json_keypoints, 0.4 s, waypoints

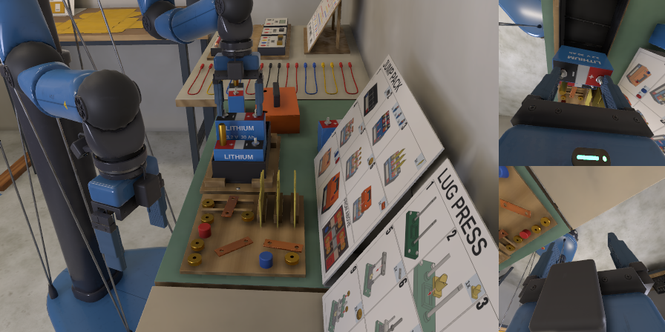R 511 -425 133, 0 0 -100, 0 -100 0, 94. L 471 12 157, 4 -9 -99, 94 33 1, 77. Base. Camera 904 -835 570, -38 77 -51, 91 42 -4
{"right": {"points": [511.6, -424.9, 253.1, 511.5, -367.9, 133.1, 511.5, -481.9, 133.1]}, "left": {"points": [466.0, 23.3, 276.5, 517.1, 28.4, 157.6, 425.3, -3.6, 156.5]}, "base": [0.0, 0.0, 0.000]}

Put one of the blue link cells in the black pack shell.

{"right": {"points": [511.1, -424.8, 253.4, 511.0, -367.8, 133.4, 511.0, -481.8, 133.4]}, "left": {"points": [465.3, 23.7, 267.7, 511.0, 26.8, 148.9, 430.4, -1.3, 147.8]}, "base": [0.1, -0.1, 0.000]}
